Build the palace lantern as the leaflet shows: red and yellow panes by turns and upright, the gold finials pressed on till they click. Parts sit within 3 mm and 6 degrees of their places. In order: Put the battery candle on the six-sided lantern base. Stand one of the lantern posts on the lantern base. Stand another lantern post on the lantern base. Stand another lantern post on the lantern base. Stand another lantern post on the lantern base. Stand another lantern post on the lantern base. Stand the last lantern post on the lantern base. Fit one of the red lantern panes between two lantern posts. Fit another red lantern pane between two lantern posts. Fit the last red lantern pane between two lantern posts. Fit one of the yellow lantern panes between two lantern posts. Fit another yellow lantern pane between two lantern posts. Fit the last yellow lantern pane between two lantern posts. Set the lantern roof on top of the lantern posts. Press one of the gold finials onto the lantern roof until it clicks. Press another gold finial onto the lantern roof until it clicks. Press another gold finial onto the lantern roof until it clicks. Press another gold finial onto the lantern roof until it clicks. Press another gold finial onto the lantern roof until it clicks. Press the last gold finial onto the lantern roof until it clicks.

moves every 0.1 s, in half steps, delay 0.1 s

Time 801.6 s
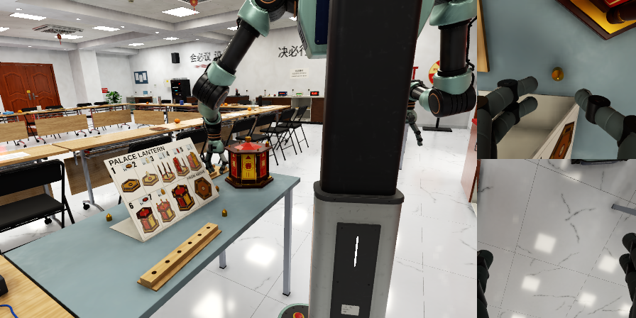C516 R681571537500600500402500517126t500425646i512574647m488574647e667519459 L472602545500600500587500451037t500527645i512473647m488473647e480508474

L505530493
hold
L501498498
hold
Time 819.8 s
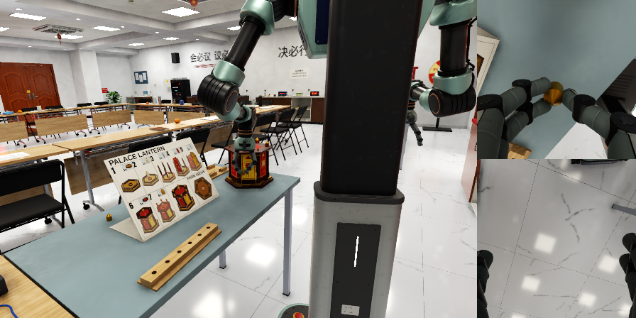C516 R681571537500600500402500517126t500425646i512574647m488574647e667519459 L506589519494600499600506495009t500513644i512486646m488488646e487509444

L547428578501472503500t500481490i500517492m500515493
L547428578501472503500
L545430578502472501500t500480490i500518492
L543440581502472501500t500479489m500516493
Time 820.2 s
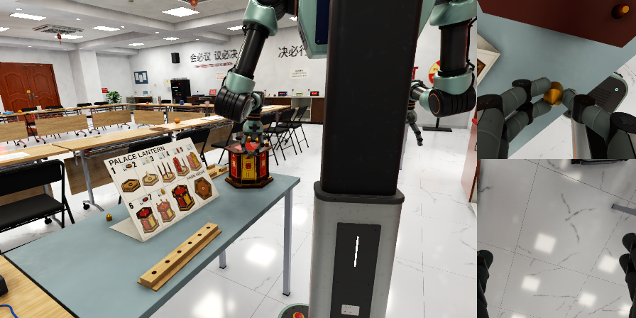C516 R681571537500600500402500517126t500425646i512574647m488574647e667519459 L515575535492600498598508515008t500513644i512486646m488488646e497517458

L539452582502474501500i500519492m500517493
L534466573500478500500
L522480549500484500500
L511490526m500516493
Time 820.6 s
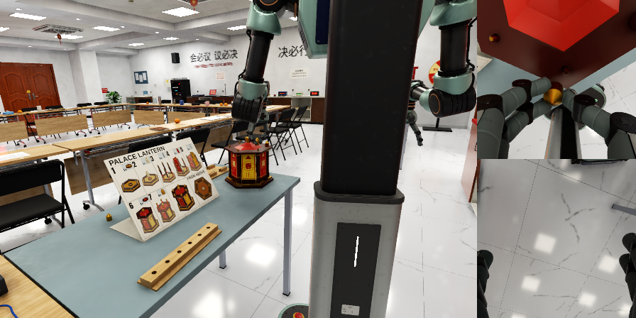C516 R681571537500600500402500517126t500425646i512574647m488574647e667519459 L523566551493600497594508532008t500513644i512487646m488488646e509521474

hold
hold
Lt500480490i500518492m500515493
L501500498501500498500
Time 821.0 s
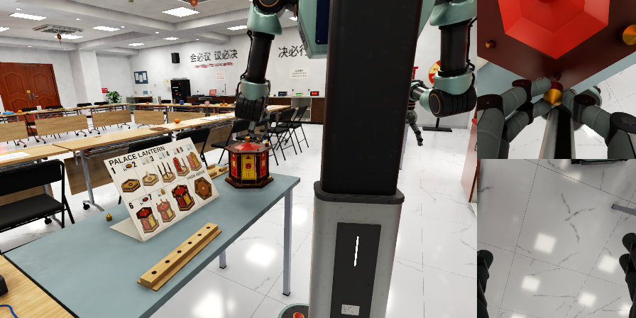C516 R681571537500600500402500517126t500425646i512574647m488574647e667519459 L523566553493600497594508534008t500513644i512487646m488488646e511521478

L499502502500500496500
L496508505500500494500
L496518505
L496528500
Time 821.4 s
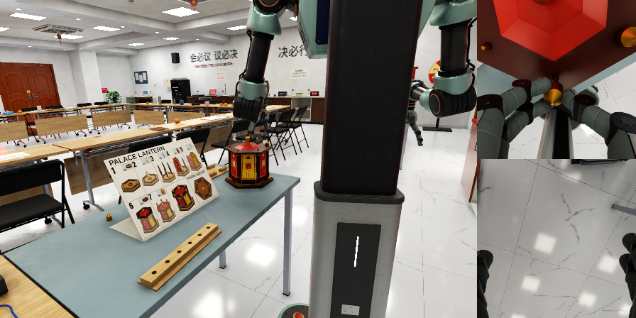C516 R681571537500600500402500517126t500425646i512574647m488574647e667519459 L523567554496600497594505534008t500513644i512487646m488488646e510521479

L499526497
L500518496
L501512498
L501510498
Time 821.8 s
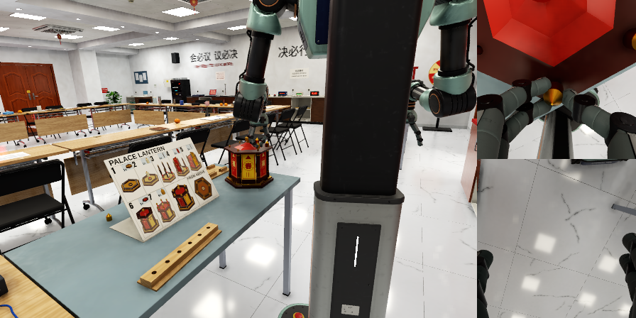C516 R681571537500600500402500517126t500425646i512574647m488574647e667519459 L523572554496600497594505534008t500513644i512487646m488488646e510521478

Lt500481490i500517492
L499502497
hold
hold
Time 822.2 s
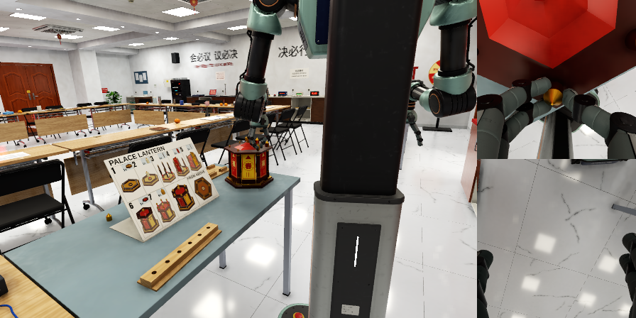C516 R681571537500600500402500517126t500425646i512574647m488574647e667519459 L523573554496600497594505534008t500513644i512487646m488488646e510521478

L499504497498500499500t500476487i500522490m500519491
L499514497t500465477i500530483m500528485
L499520497t500464475i500532482m500529483
L500524496498498499500i500532482m500530483
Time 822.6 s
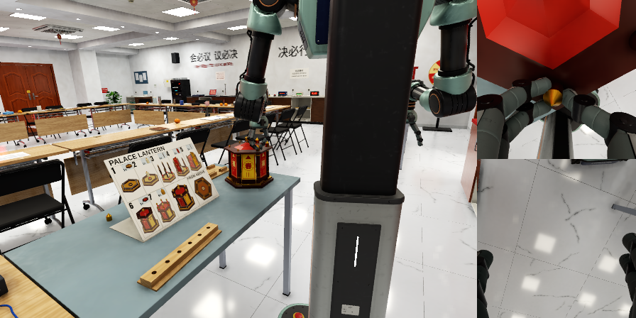C516 R681571537500600500402500517126t500425646i512574647m488574647e667519459 L523575554496600497594505534007t500512644i512487646m488488645e510521478

L498530493496498500500i500532482
L496536494t500464474i500531483
L496534494
hold
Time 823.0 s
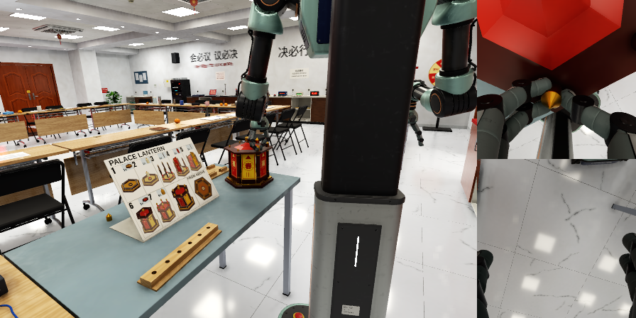C516 R681571536500600500402500517126t500425646i512574647m488574647e667519459 L523576554495600496594506535005t500510642i512487645m488488645e511521479

hold
hold
L496514494499500497500
L497500497
L498490499501500496500
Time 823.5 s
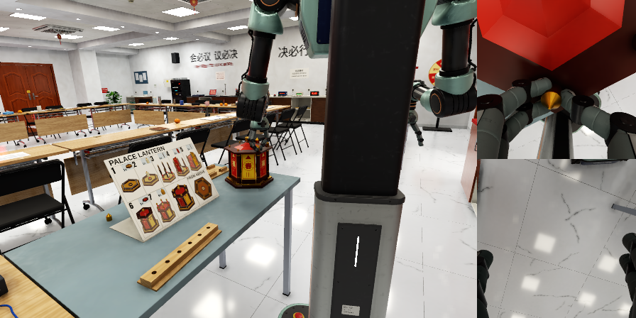C516 R681571536500600500402500517126t500425646i512574647m488574647e667519459 L523576554495600496594506535005t500510642i512487645m488488645e512521479

L500484500
L501482498
hold
hold
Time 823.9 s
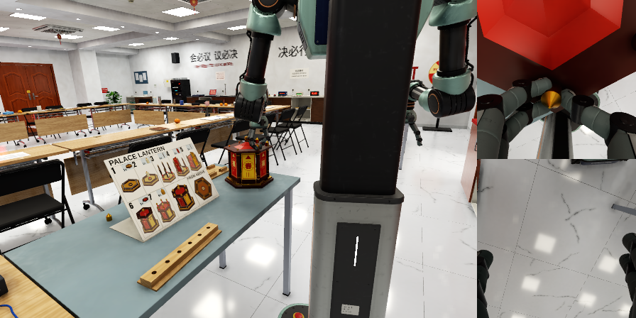C516 R681571537500600500402500517126t500425646i512574647m488574647e667519459 L523574554496600496594505535006t500510643i512487645m488488645e511521478

hold
L501498498t500467477i500530484m500529484
L501502498t500483491i500515494m500515494
L501506496t500501500i500500501m500501500
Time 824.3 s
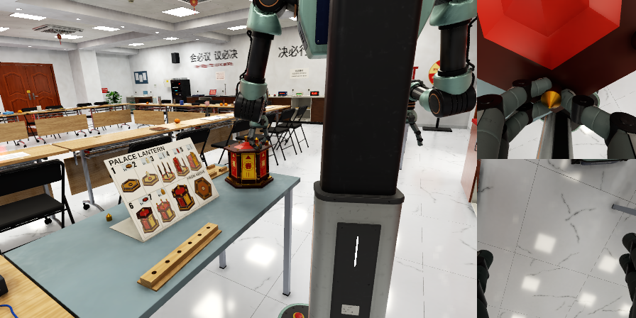C516 R681571537500600500402500517126t500425646i512574647m488574647e667519459 L523574554496600496594505535006t500510643i512487645m488488645e510521478

L501506496t500501500i500498500m500499500
Lt500502500i500497500m500498500
Lt500502499i500496499m500497499
Lt500509501i500491500m500490500
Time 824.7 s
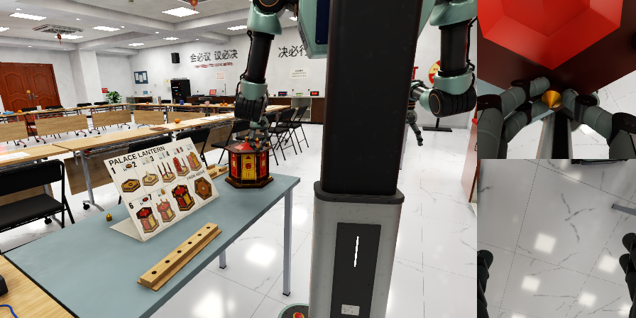C516 R681571537500600500402500517126t500425646i512574647m488574647e667519459 L523575554496600496594505535011t500513643i512485646m488486646e511521478

Lt500512501i500490500m500488500
L499494497t500510502i500493500m500490501
L499478497i500497500m500496500
L499462497m500500501
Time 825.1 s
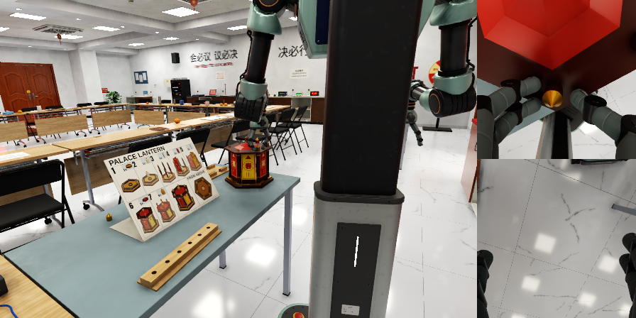C516 R681571537500600500402500517126t500425646i512574647m488574647e667519459 L523575554496600497594505535032t500524644i512475646m488475646e511521478

L498456493
L496460483
L491466456
L487470433
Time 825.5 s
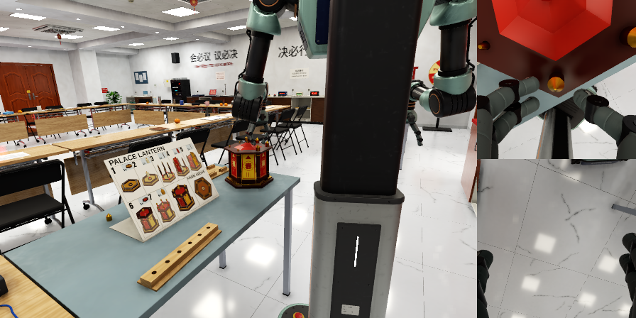C516 R681571537500600500402500517126t500425646i512574647m488574647e667519459 L523567553496600497594505535034t500526645i512475646m488475647e508520477

L486480430
L489488446
L495494470
hold
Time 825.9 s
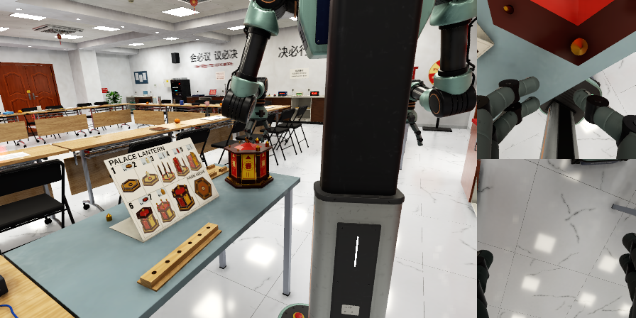C516 R681571537500600500402500517126t500425646i512574647m488574647e667519459 L521563540496600497594505535034t500526645i512475646m488475647e501519467

hold
hold
hold
B498507500
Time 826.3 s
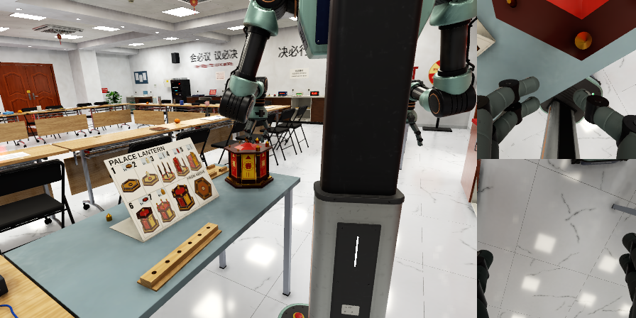C516 R681571537500600500402500517126t500425646i512574647m488574647e667519459 L521563539496600497594505535034t500526645i512475646m488475647e500519466

B494520500
B489535500
L486502497 B486547500
B483557500
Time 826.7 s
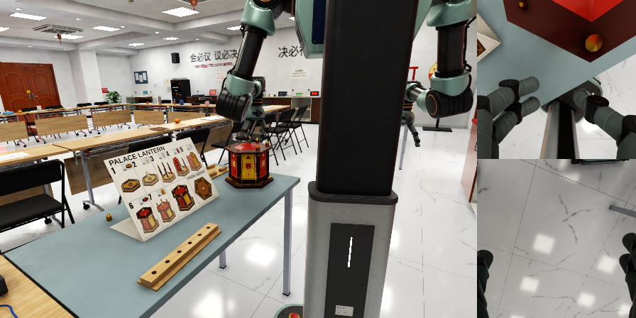C516 R676572536499600500402499517126t500425646i512574647m488574647e659519458 L515562539495600497594505535034t500526645i512475646m488475647e492519465

B482561500
B481561500
B483556500
B486546499
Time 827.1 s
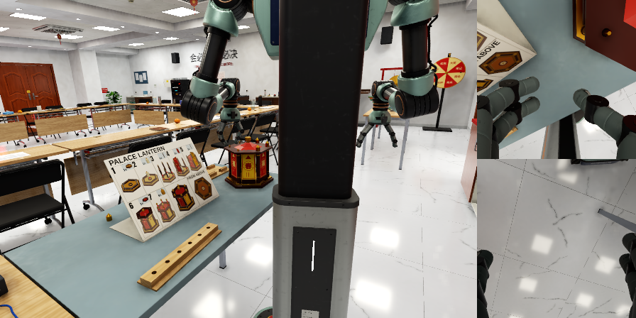C516 R648571533500600500402500517126t500425646i512574647m488574647e634519455 L487563535496600497594505535034t500526645i512475646m488475647e467519462

B490535500
B494520500
hold
hold
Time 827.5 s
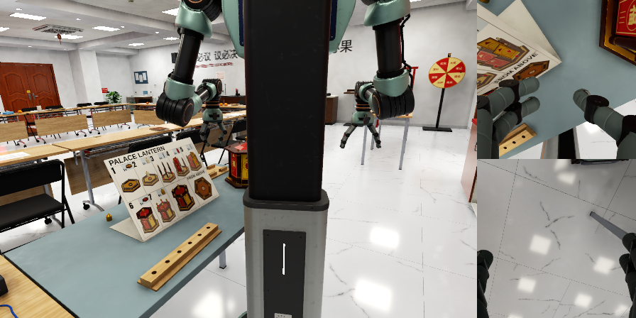C516 R632571531500600500402500517126t500425646i512574647m488574647e619519453 L471563533497600497594504535034t500526645i512475646m488475647e452519461

hold
hold
hold
hold
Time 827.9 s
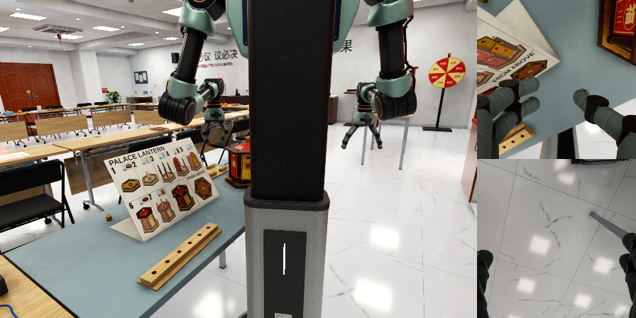C516 R634571531500600500402500517126t500425646i512574647m488574647e619519453 L474562534496600497594505535034t500526645i512475646m488475647e452519461

hold
hold
hold
hold
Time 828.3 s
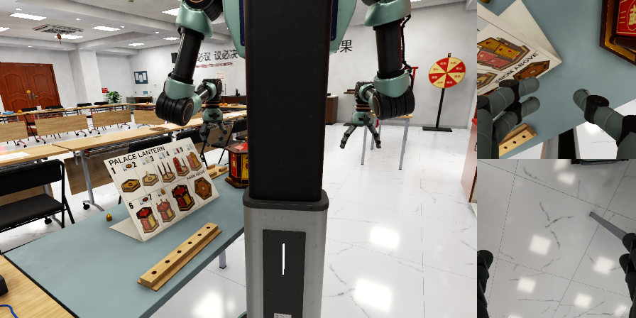C516 R632571531500600500402500517126t500425646i512574647m488574647e618519453 L472563533496600497594505535034t500526645i512475646m488475647e452519461

R501506498e500508500 L501506498e502508501
R499520497e500524500 L499522497e500524500
R497538497e500538500 L497538497e500540500
R499544497e499544502 L499544497e502544501
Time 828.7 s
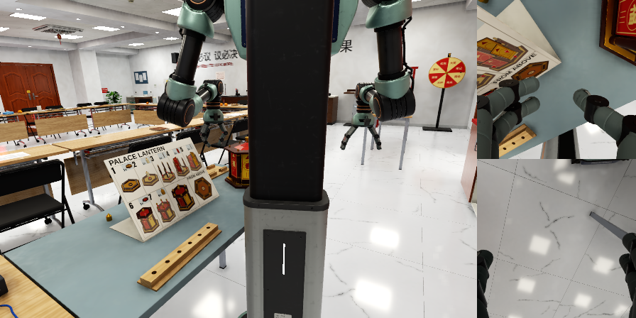C516 R633573531500600500402500517126t500425646i512574647m488574647e618521453 L473565534496600497594505535034t500526645i512475646m488475647e452521461

R501544498e499544502 L501542498e502544501
R501532498e501538503 L501532498e499538502
R501514498 L501514498
hold
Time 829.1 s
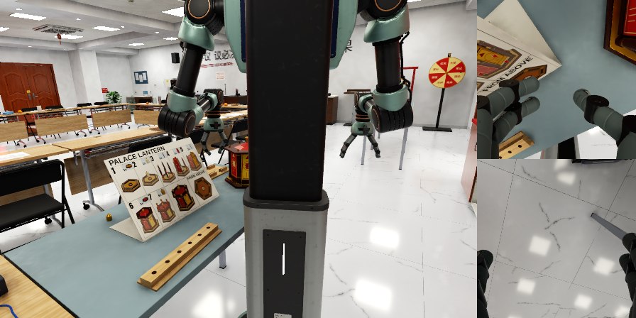C516 R633582531500600500402500517126t500425646i512574647m488574647e618530453 L473574533496600496594505535034t500526645i512475646m488475647e452529461

L499498497
hold
hold
L491498524500496500500t500502501i500498501m500498500
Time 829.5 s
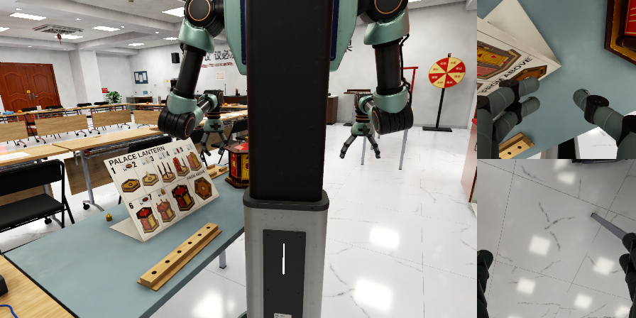C516 R633582531500600500402500517126t500425646i512574647m488574647e619530453 L472574533496600497594505535034t500526645i512475646m488475647e452530461

L480498552500494500500
L466496581502490501500t500502500
L457496599502486501500i500499500
L446498601502484501500
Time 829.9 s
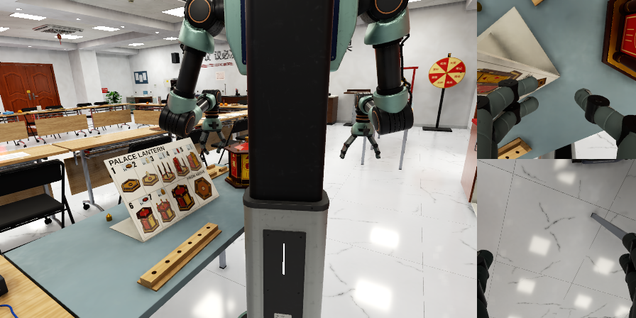C516 R633582531500600500402500517126t500425646i512574647m488574647e619530453 L470574540496600496593505537037t500527646i512473647m488474647e450529469

L433500594501484498500
L419504580503484499500
L409506563503484499500
L406510537503484499500
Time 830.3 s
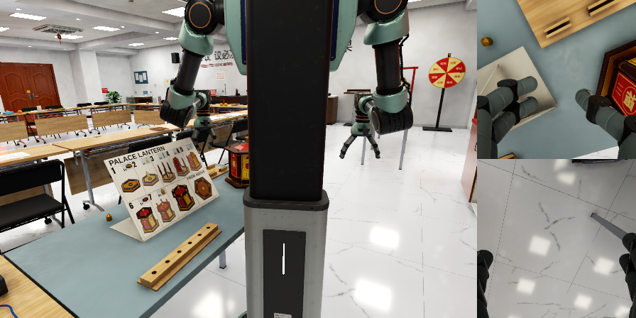C516 R633582531500600500402500517126t500425646i512574647m488574647e619530453 L455574563497600496587504549038t500528645i512473647m488473647e446523486

L409512512501482498500
L405516485501478498500
L398520465499474497500
L396526447496472499500
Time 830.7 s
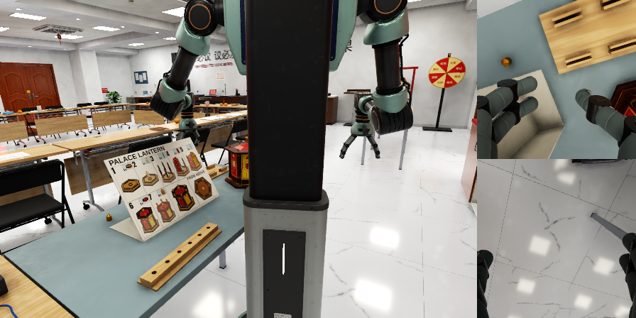C516 R633582531500600500402500517126t500425646i512574647m488574647e619530453 L436577567499600496580503560038t500528645i512473647m488473647e436516489

L400528442496472499500
L407534436498472499500
L414542430500472500500
L422548425499472502500
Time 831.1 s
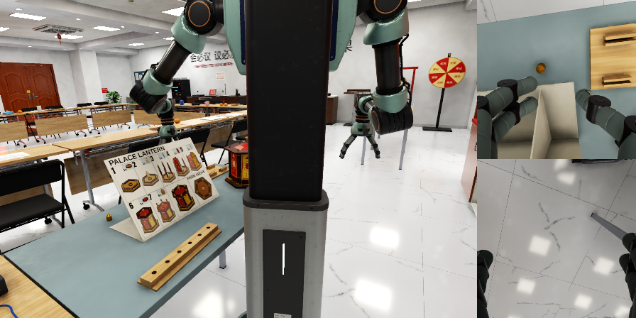C516 R633582531500600500402500517126t500425646i512574647m488574647e619530453 L415584555502600494567503575038t500528645i512473647m488473647e423508481

L428550420501472503500
L431550417501470503500
L433550414501470503500
L436548415501470503500
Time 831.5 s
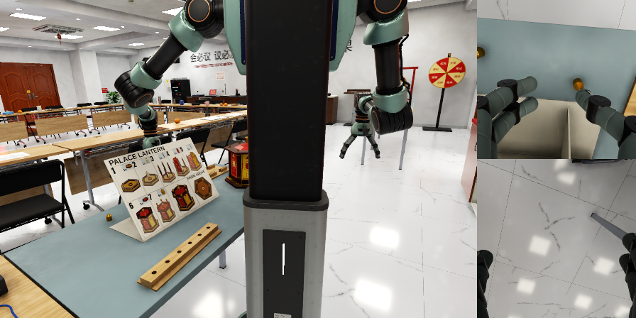C516 R633582531500600500402500517126t500425646i512574647m488574647e619530453 L400594539502600494550504587038t500528645i512473647m488473647e416503472

L436546411501470503500
L437544409503470503500
L442540411502472505500
L455530429502476505500
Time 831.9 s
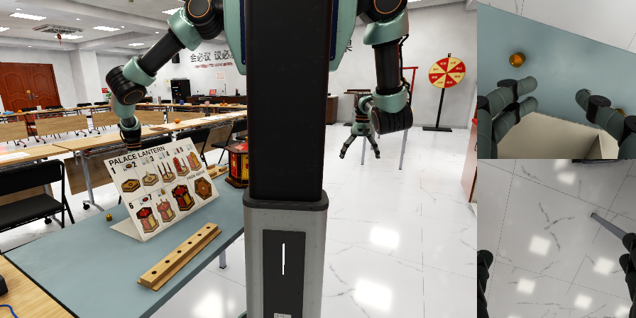C516 R633582531500600500402500517126t500425646i512574647m488574647e619530453 L387605522502600496530504595038t500528645i512473647m488473647e413500465

L469522447503482503500
L485508473
L496502488
hold
